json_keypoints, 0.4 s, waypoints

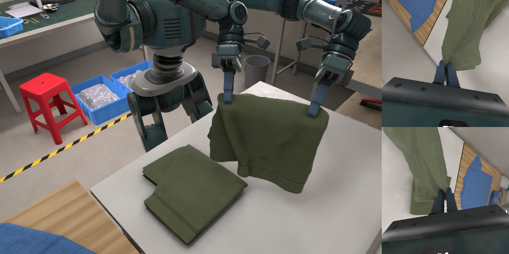R 471 -136 1113, 43 -44 -78, 44 -66 61, 7. L 643 -25 1111, 14 -62 -77, -43 66 -61, 7. Base. Camera 909 -582 1525, -62 46 -63, 62 79 -4
{"right": {"points": [418.8, -83.4, 1206.8, 465.0, -127.6, 1104.3, 477.0, -145.4, 1121.0]}, "left": {"points": [626.7, 50.3, 1203.4, 637.3, -15.6, 1102.8, 648.7, -33.4, 1119.2]}, "base": [0.0, 0.0, 0.000]}

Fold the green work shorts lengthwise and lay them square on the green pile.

{"right": {"points": [418.5, -84.0, 1207.0, 464.8, -128.3, 1104.7, 476.6, -146.0, 1121.2]}, "left": {"points": [626.5, 49.6, 1204.0, 637.3, -16.5, 1103.6, 648.5, -33.9, 1119.7]}, "base": [-4.5, -19.2, -0.208]}
